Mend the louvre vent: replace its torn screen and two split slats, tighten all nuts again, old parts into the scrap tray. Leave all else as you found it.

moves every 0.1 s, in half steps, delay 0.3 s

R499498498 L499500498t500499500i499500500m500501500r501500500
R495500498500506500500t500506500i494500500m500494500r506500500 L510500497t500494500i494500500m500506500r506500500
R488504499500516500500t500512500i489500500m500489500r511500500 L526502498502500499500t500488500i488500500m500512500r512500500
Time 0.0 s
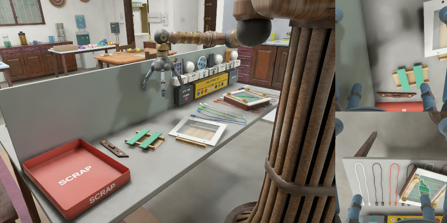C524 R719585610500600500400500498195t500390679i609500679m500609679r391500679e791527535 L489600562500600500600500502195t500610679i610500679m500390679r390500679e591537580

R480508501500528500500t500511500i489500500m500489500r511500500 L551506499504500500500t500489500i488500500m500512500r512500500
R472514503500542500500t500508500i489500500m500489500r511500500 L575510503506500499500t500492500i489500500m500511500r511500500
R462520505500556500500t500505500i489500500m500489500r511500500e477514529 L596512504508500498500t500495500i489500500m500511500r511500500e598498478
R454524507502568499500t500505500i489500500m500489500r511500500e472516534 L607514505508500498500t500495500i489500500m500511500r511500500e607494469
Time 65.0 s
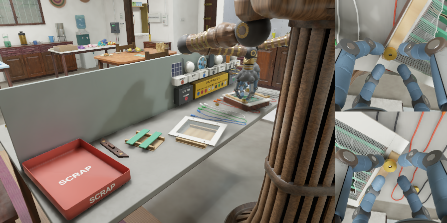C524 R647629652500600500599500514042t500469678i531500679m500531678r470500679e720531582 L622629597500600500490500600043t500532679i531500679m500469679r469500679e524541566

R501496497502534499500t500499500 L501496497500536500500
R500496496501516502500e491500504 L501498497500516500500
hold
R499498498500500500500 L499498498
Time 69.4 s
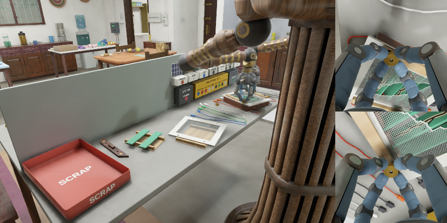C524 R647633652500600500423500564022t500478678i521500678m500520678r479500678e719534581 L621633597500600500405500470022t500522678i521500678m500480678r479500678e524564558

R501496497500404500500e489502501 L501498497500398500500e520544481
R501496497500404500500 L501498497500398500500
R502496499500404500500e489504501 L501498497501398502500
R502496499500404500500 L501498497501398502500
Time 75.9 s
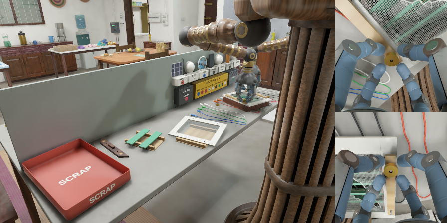C524 R647633652500600500594500465038t500471679i528500679m500528679r471500679e720534581 L621633597500600500586500552037t500528678i529500679m500472678r472500678e526530569

R501498497500492500500t500504500m500495500 L501500497500492500500t500497501i496500500m500504501r504500501
R501498497500476500500t500501500i497500499m500497499r503500499 L502500499500474500500t500496501m500504501r504500501
R501498497500456500500t500503498i493500496m500494497r507500496e487498504 L501498497500454500500t500500499i496500498m500503498r502500498
R501498497500438500500t500504497i492499495r508501495 L499500498500436500500t500497497i492500496m500506495r506500496
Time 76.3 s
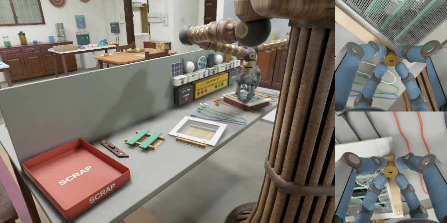C524 R647633652500600500590500457027t500476679i523500679m500523679r477500679e720535581 L621633597500600500590500543028t500524678i523500679m500476679r476500678e526529570

R499496498500424500500t500506497i491499496m501494497r508501496 L499500498500420500500e498520496
R501496497500414500500t500505498 L501498497500408500500m500505497
R501496497500410500500e491502500 L501496497500404500500i494499497
R501496497500408500500m500494497 L501496497500404500500m500504498
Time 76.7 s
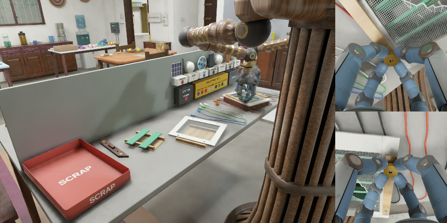C524 R647633652500600500599500487022t500478678i521501678m500520678r480499678e719534581 L621634597500600500572500569023t500522678i520501678m500479678r479500678e525532569

R501496497500408500500e492502502 L501498497501404502500e501530493
R501496497500408500500 L501498497501402502500
R501496497500408500500e492504502 L501498497500402500500e504526494
R501496497500408500500 L502496499500404500500
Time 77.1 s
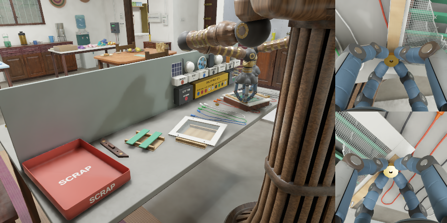C524 R647633652500600500586500551022t500479678i520501679m500520678r480500678e719534581 L621634597501600500510500600022t500521677i520501678m500479677r479500678e524537567

R501496497500408500500e493502499 L501496497500404500500r505501497
R501496497500408500500 L501498497500404500500
R501496497500408500500e491504500 L502498499501404502500
R501496497500408500500 L502496499501402502500
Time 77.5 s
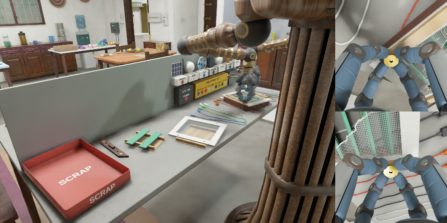C524 R647633652500600500533500594022t500479678i520501679m500520678r480500678e719534581 L621633597500600500440500580022t500521677i520500678m500479677r479500678e524543566

R501496497500408500500e487502502 L502496499500402500500i493500496e504536491
R501496497500408500500 L501498497500404500500m499504499
R501496497500406500500e491504500 L501498497500404500500
R501496497500406500500 L501498497500402500500
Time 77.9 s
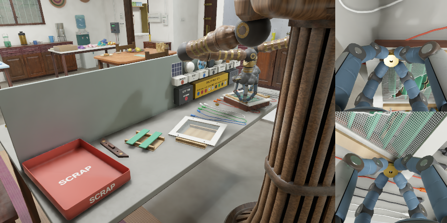C524 R647633652500600500464500593022t500479678i520501679m499520678r479500678e720534581 L621633597500600500402500519022t500521677i520500678m500479677r479500678e524551563

R501496497500404500500i491497496r508500497e487502502 L501498497500400500500m500503498e509542487
R501496497500404500500 L499498498501398502500r506500497
R501496497502404499500e488502504 L499496498501398502500
R501496497502404499500 L501498497500398500500e513544482
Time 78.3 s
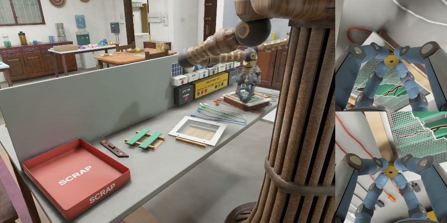C524 R647633652500600500412500548022t500479678i520501679m499520678r480500678e719534581 L621633597500600500414500448022t500521677i520500678m499479678r479500678e524560560

R501496497500404500500 L501498497500400500500
R501496497500404500500e491506500 L501496497500400500500
R502496499500404500500 L501498497500400500500
R502496499500404500500i491498495m501495498e490502503 L500498496501398502500e522546480
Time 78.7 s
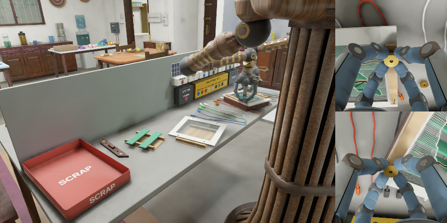C524 R647633652500600500403500477022t500479678i520500679m500520678r480500679e719533582 L621633597500600500475500403022t500521677i520500678m500479677r479500677e526570556

R502496499500404500500 L500496496501398502500
R501496497502404499500e492504502 L501498497501400502500e527548478
R501496497501404502500 L501498497500400500500i492500496
R499496498501404502500e492502502 L500498496500400500500e532546475
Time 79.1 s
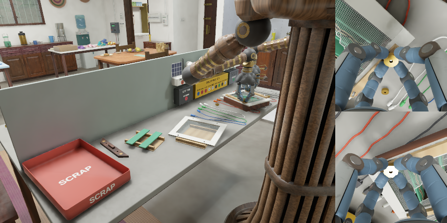C524 R647633652500600499443500418022t500479678i520500679m500520678r480500679e719533582 L621633597500600499549499413022t500521677i520500678m500479678r479500677e530581550

R499496498500408500500 L502498495501404502500e521524488
R499496498502416499500 L503498496501412502500e510508497
R502496499500432500500 L501498497501428502500
R502496499500448500500 L501498497501446502500
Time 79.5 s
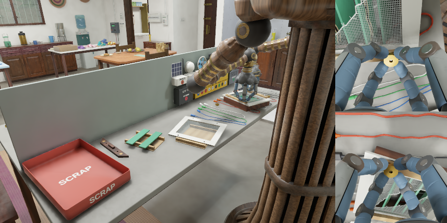C524 R647633652500600500512500401022t500479678i520500679m500520678r480500679e719533582 L621633597501600499596499471022t500521677i520500678m500479677r479500677e536592544

R501498497500466500500 L501498497501466502500e513512494
R501496497 L501498497500484500500
Rt500504498i492499496m500496498r507499496 L501498497
Rt500503499i494499497m500497499r506499497 Lt500499499i494500497m500502499r504500498
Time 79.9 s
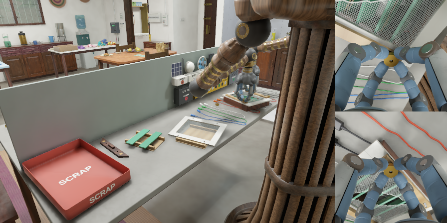C524 R647633652500600499560499420022t500479678i520500679m500520678r480500679e719533582 L621633597500600500597500526022t500521677i520500678m500479677r479500677e539596542

Lt500499500m500502500r503500499
Rt500502499i496500498m500498499r503500498 Li497500499m500501500r502500499
Rt500500499i499500500m500499500r501500500 L501498497502502499500t500499500i499500500m500501500r501500500
Rt500499500i501500500m500501500r499500500 L501498497502504499500t500501500i501500500m500499500r499500500
R501498497501502502500t500499500i501500500m500502500r499500500 Lt500502500i501500500m500498500r498500500
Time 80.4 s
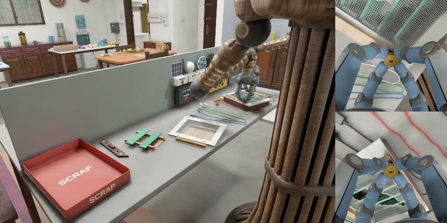C524 R647633652500600499565499424022t500479679i520500679m500520679r479500679e719533582 L621633597500600499594500533023t500521677i520500678m500479678r479500678e540596542

R501498497501514502500t500498500i502500500m500502500r498500500 L501498497500514500500t500503499i502500499m500498499r498500499
R501498497500534500500t500497500i503500500m500503500r497500500 L501498497500536500500i502500499m500497499r497500499e488478517
R501496497500556500500t500495500i506500500m500506500r494500500e488500504 L499498498501560502500t500502500i503500500r497500500
R499498498500578500500i506500500 L499498498500584500500i502500500
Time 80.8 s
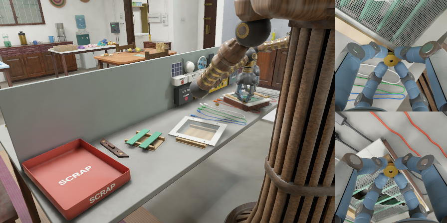C524 R647633652500600500564500423025t500477679i522500679m500522679r478500679e719533581 L621633597501600500595499530026t500523678i522500678m500477678r477500678e539596541

R499498498500592500500m500504500e489504501 L499498498500598500500t500502501i503500501m500498501r498500501e472450529
R500498496500596500500 L499498498500600500500t500503501i503500500m500497501r498500501
R501496497500596500500e492502502 L499496498500600500500t500503501m500497501r497500501e475446530
R503498496500594500500 L501498497497602499500i502500501m500498501
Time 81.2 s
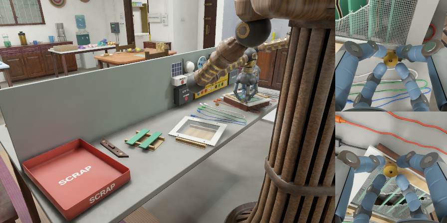C524 R647633652500600500521500402035t500472679i527500679m500527679r472500679e720533581 L621633597500600500598500479030t500525677i525500678m500475677r475500677e535590545

R501498497499594498500 L502498499497602499500r498500501e480448528
R501500497499596498500 L502498499499602498500
R499498498500596500500e489502501 L499496498500602500500e485450523
R501498497500596500500 L499498498500600500500
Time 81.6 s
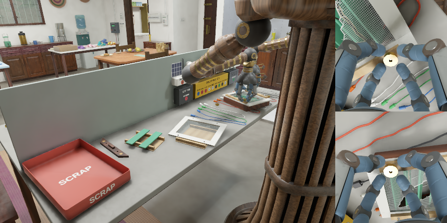C524 R647633652500600500451500413037t500472679i529500679m500528679r471500679e720533581 L621633597500600500555500417036t500528678i528500679m500472678r472500678e529579551

R501496497500596500500e492502502 L501498497500600500500e491452522
R501498497500594500500 L501498497499602498500
R502496499500594500500 L499496498499600498500
R501498497500592500500e491504500 L499498498500598500500e498456519
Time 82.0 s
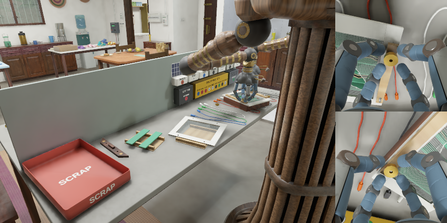C524 R647633652500600500405500468037t500472679i529500679m500528679r471500679e719533582 L621633597500600500482500402037t500528678i528500679m500472679r471500679e526568556

R501498497500592500500 L502498499500598500500
R499498498500592500500e489502501 L502498499500598500500
R501500497500590500500 L501498497500596500500
R501498497500590500500 L501498497500596500500e504462516
